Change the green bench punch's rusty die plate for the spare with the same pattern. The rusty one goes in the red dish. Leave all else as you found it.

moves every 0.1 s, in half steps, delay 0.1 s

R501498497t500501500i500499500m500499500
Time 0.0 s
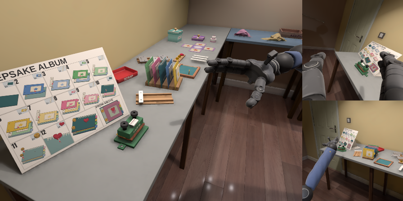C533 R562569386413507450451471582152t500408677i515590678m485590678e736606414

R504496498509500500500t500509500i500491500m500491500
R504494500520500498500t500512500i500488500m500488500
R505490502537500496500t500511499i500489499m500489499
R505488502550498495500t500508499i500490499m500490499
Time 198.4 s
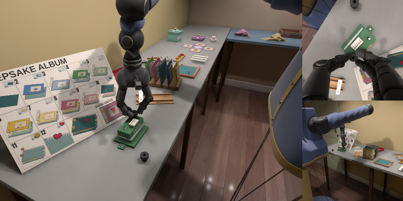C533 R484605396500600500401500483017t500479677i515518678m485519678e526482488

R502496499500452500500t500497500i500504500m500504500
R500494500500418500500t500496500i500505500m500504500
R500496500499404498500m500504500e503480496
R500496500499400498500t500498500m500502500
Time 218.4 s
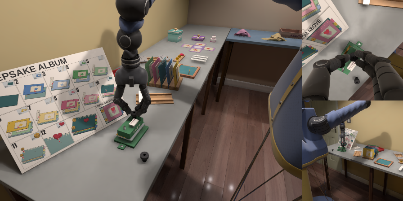C533 R483604397500600500600500501013t500481676i515515676m485519677e526466480

R504502498501600502500i500501501e501532518
R504502498500602500500
R502502495500598500500i500503502m500495499e498514505
R501502493501596502500i500505502e498506501
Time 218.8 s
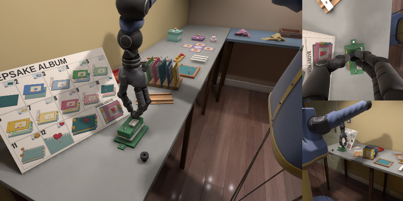C533 R483604397500600500576500435012t500482676i515514676m485520678e526471484

R498502492501594502500i500507503m500492498
R498502492500598500500i500509503m500494498e499528510
R500504496500598500500i500504501m500495498e499526510
R500502496501600502500t500504499i500504502m500494498
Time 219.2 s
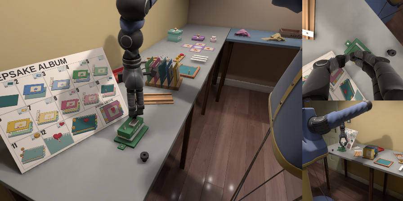C533 R484604397500600500525500403012t500482676i515514676m485518678e526474485

R498502496501602502500i500506503
R495502496501602502500i500508503e499528510
R495502496501602502500m500494498
R497502495501602502500t500502499
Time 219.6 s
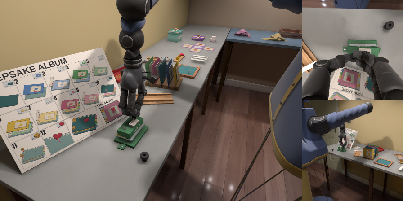C533 R485604397501600500456500410010t500482675i515510675m485521678e526479487

R498504496501602502500t500502500m500495499e499526507
R500504496500596500500i500504502m500495499e499508503
R502502492500584500500t500503499i500499500e499482494
R501502493501562502500t500502499m500498499
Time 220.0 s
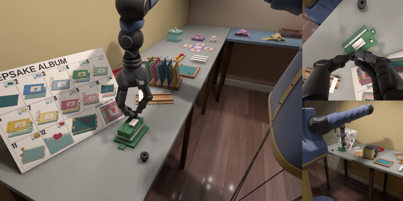C533 R484604397500600500404500471012t500482676i515516677m485517677e526482488

R500502496501534502500t500501499i500501500m500498499
R501504497500512500500t500499500i500503500m500499499
R502502499t500498500i500505501m500500499
Rt500496500i500507501m500502499e501494497
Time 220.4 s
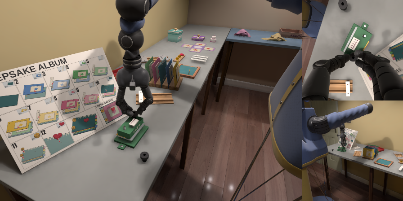C533 R484604396500600500400500499014t500481676i515514676m485519678e526481487

Rt500496500i500508501m500503500
Rt500496500i500508501
R501500497t500498500i500507501
R501498497500490500500i500503501
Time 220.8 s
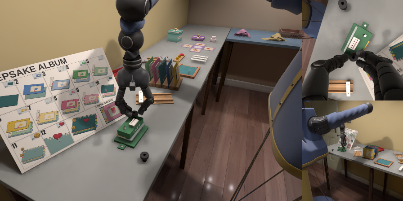C533 R484605396500600500400500499023t500477676i515521677m485522677e526480487

R501496497500466500500t500498501m500502501
R501494497500438500500
R501494497500416500500e501480493
R500494500500404500500m500501500
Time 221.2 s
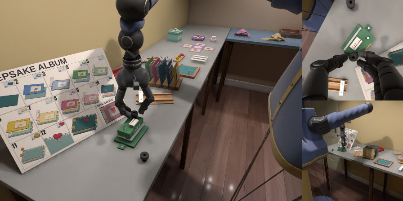C533 R484605396500600500403500477027t500475676i515525678m485524678e526479486

R500496500500400500500t500499500m500501500e502474492
R500498500500398500500
R499498498500400500500
R499498498500400500500e501478490
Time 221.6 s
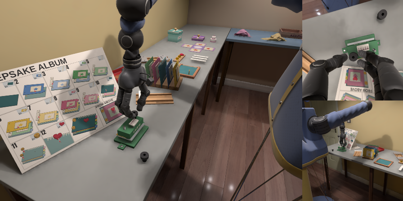C533 R484604397500600500442500419028t500474676i515525678m485525678e526473484

R499498498500398500500
R498496496500398500500e501472486
R499498498500398500500i500501500
R499498498500400500500e500478488
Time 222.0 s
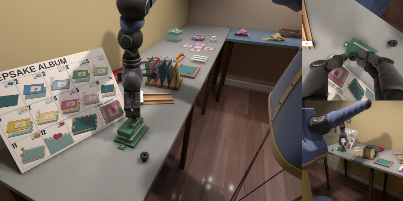C533 R483604397500600500511500401029t500473676i515524678m485525678e526467481

R499498498500398500500
R500498496499400498500e499474482
R500498496499400498500
R500496496500400500500
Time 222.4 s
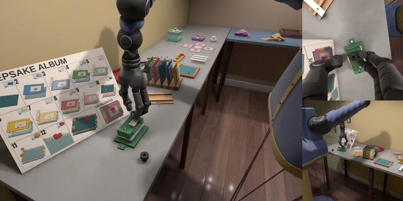C533 R483604397500600500575500434029t500473676i515525678m485525678e526462478

R502498495500398500500e498476480
R502498495500400500500
R500496496500400500500e500474479
R503502496500400500500e500476479
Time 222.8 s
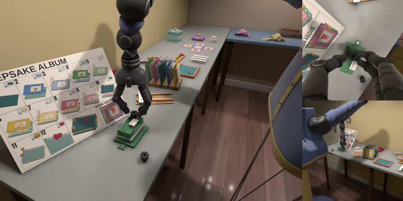C533 R483604396500600500600500500029t500473676i515525678m485525678e526456474

R503506496500398500500
R503508496500406500500e497480479
R500506496499420498500e498484483
R501502497500444500500t500504500i500495500m500495500
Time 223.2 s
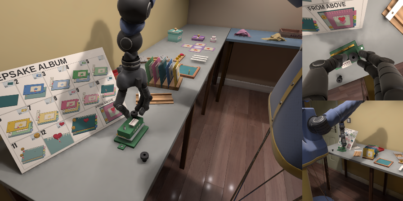C533 R483605396500600500580500560029t500473676i515525678m485525678e526451468

R502500499500474500500
Rt500504500i500495500m500495500
Rt500504500i500495500m500495500
Rt500499500i500499500m500499500
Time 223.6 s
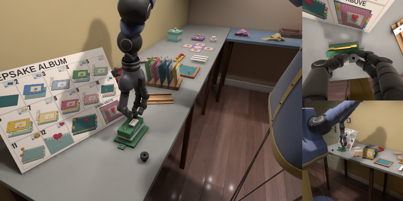C533 R483606396500600500556500583021t500477676i515521678m485520678e526449467

Rt500510496i500492497m500492497
Rt500521490i500484493m500484493
Rt500529486i500478490m500477490
R501496497500508500500i500479491
R501496497500524500500
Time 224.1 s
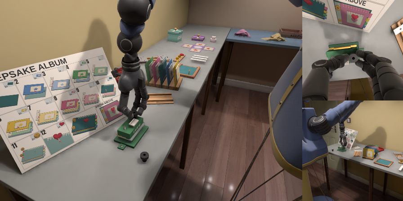C533 R483606396500600500557500582016t500480675i515518677m485518677e526449466

R501496497500542500500
R501496497501556502500e500516516
R501496497501564502500
R501496497501568502500
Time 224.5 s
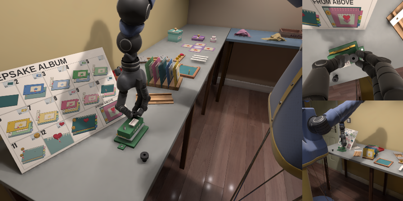C533 R483606396500600500576500565014t500481675i515517677m485518677e526452469

R501496497500568500500e499522519
R503496496500570500500i500483493m500477490
R503496496500564500500
R503496496500552500500
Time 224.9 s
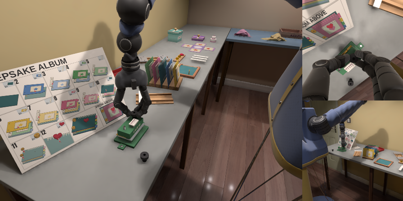C533 R483606396500600500597500523013t500481675i515515676m485518677e525456472

R502496495500536500500
R502496495500520500500e499506503
Rt500525488i500486494
hold
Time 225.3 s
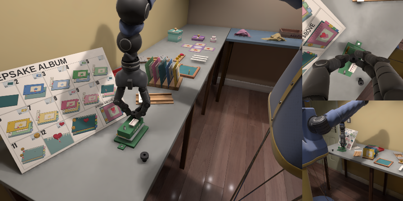C533 R483607397500600500600500497012t500481675i515514676m485518677e526458474

hold
Rt500513495i500493497m500488496
Rt500499500i500499500m500499500
Rt500499500i500501500m500501500
Rt500498500i500503500m500502500
Rt500497500i500504500m500503500
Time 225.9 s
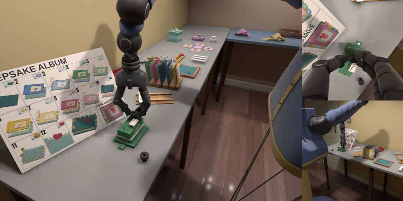C533 R483606397500600500600500497015t500479675i515514677m485520678e526458474

Ri500505500
Ri500505500m500502500
Rt500500499i500504500
Ri500503500
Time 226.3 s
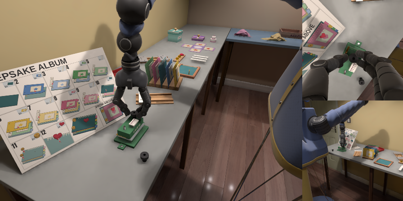C533 R483606396500600500600500496022t500476675i515518676m485523678e526458474

Rt500501500
R501490497
R501480497
R505464488500504504500t500497501i500505501m500502500
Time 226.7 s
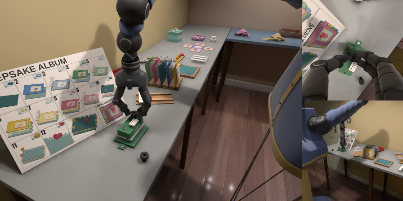C533 R483606396500600500600500496023t500477675i515521676m485524678e526458474

R511452471500512512500t500496501
R520456446497516515500t500496501i500504501m500502500
R527474419495518516500i500502501e489488472
R532492400496520514500m500501500e469498448
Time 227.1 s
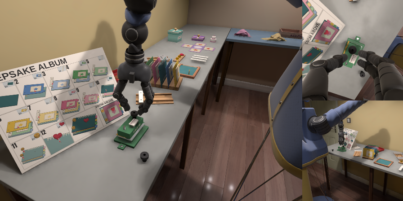C533 R485598391494600499599506489029t500474676i515525677m485525678e528453474

R533498393497520506500t500499500e460502431
R532504396497520499500
R531510399500520491500
R526528415501520486500
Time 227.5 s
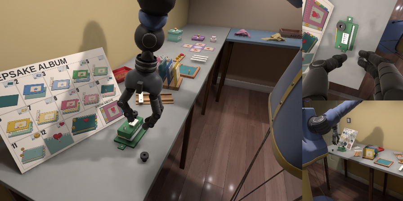C533 R491597370488599498596511474031t500473676i515526678m485526678e520452459

R515550444500520484500
R510560472500516487500e466556471
R503546489500510491500e478542485
R502522495500506496500
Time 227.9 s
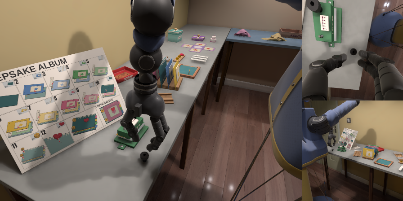C533 R495605358497600500592503462031t500472676i515526678m485526678e511462447

R504510498
hold
hold
hold
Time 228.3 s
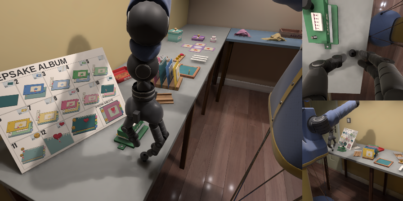C533 R495610357500600500591500459031t500472676i515526678m485526678e509465446

hold
R498510496
R496522497
R497532499
R496534500
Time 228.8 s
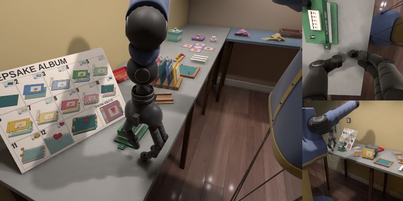C533 R495612357500600500591500459031t500472676i515526678m485526678e509467446

R499530498
R501520497
R501510497
hold
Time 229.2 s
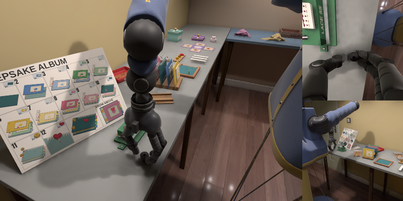C533 R494619357500600500591500459031t500472676i515526678m485526678e507472445

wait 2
R502498499t500504500i500495500m500495500
hold
Rt500504500i500495500m500495500
Rt500504500i500495500m500495500
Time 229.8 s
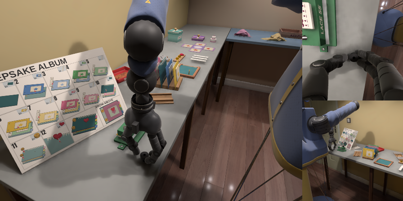C533 R494619357500600500591500459025t500475676i515523678m485523678e507472445

Rt500500501i500499500m500499500
Rt500507498i500494498m500494498
Rt500516494i500488496m500487496
Rt500520491i500484494m500484494
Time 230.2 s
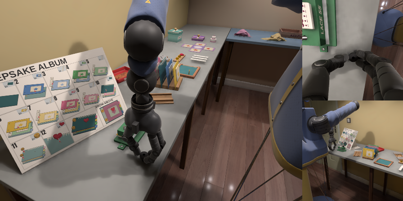C533 R494619357500600500591500459019t500478676i515519678m485519678e507472445

R501492497500498500500t500517493i500487495m500486495
R501482497500494500500t500514495i500488496m500488496
R501470497500476500500t500513495i500489496m500489496e510470497
R501460497500446500500t500512496i500490497e515450490
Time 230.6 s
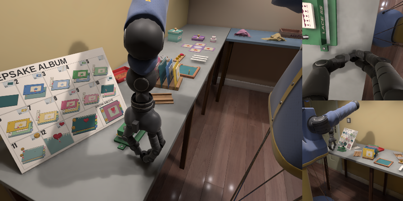C533 R494618357500600500591500460014t500481675i515517677m485517677e507471446

R501452497500420500500t500511496i500491497m500491497
R501448497500406500500t500510496i500492497
R500450500502402499500m500492497e523436488
R497450504500398500500t500509497i500493498e526434486
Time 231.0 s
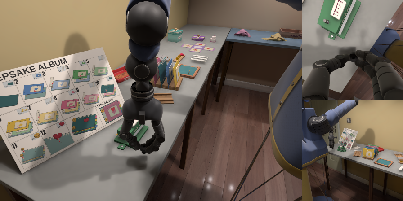C533 R494609357500600500599500510015t500480676i515517677m485517678e511459443

R495456507500398500500t500508497m500493498e527440492
R492464511499402498500i500494498e526450497
R486474519499402498500e524458498
R480482527499404498500t500507498m500494498
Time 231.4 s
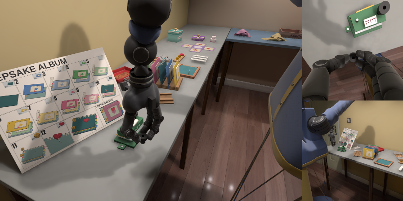C533 R493600359500600500568500574015t500480676i515518678m485518678e516446441

R476490531500406500500i500494498
R475496537500408500500t500506498i500495498
R475498537500408500500e515476499
R473498538500408500500t500506498m500495498e515474494
